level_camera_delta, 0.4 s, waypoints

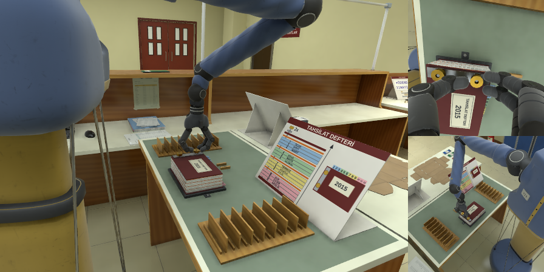R -24 441 1061, 0 100 0, 89 0 45, 26, tips 0 -25 159, 15 24 160, -15 24 161. Base. Camera 1333, 1 33 94, 100 -3 0

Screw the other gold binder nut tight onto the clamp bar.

R500503500500505500489t500502500i500492500m500490500 B500500500
